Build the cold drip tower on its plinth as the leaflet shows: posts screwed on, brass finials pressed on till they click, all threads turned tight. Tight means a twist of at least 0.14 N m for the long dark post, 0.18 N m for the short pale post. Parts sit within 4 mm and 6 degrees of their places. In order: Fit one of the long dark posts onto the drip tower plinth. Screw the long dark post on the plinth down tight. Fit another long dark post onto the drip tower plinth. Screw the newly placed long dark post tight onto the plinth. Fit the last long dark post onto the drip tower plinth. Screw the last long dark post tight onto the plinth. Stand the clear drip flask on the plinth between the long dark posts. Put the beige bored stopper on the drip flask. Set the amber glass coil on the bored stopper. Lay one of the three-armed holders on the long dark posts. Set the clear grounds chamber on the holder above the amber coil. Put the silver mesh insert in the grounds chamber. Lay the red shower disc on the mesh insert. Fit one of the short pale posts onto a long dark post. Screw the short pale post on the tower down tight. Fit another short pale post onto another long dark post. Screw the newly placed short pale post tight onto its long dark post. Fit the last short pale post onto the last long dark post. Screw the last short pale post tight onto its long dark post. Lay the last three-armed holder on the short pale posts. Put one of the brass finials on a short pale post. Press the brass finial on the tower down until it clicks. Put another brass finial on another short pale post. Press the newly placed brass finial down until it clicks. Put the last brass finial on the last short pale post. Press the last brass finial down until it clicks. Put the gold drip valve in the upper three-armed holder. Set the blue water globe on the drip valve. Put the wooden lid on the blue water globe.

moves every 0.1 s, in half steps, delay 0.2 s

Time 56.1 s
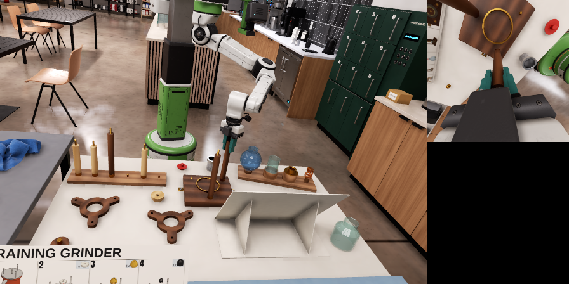C528 R538656528500600500432500573025e573577600

R498500500500612500500e503484496
R498500500500612500500
R498500500500612500500e501488496
R498500500500612500500
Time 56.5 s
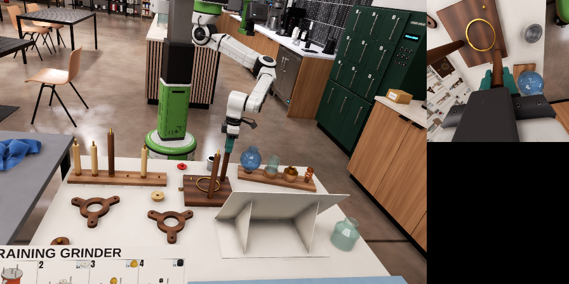C528 R538656528500600500508500600025e573574599

R498500500500612500500e501488496
R498500502500604500510
R498500502500566500500
hold
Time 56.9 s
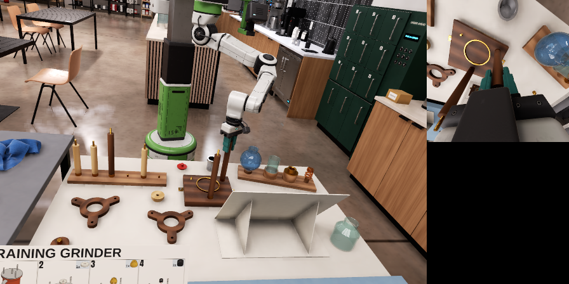C528 R538656528500600500579500562025e573572598

R498500500500504500500
hold
hold
R500498500500492500500
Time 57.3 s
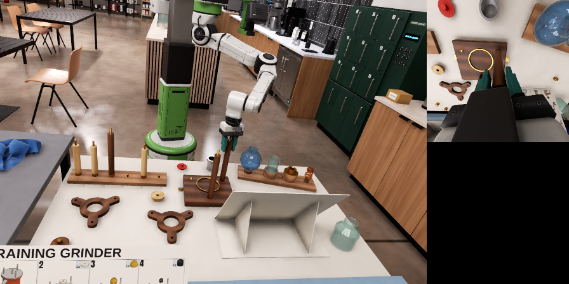C528 R538656528500600500593500536035e573571598

R500498500500454500500e500500500
R500500500500412500500
R502500502500392500500e501510506
R502498502500388500500
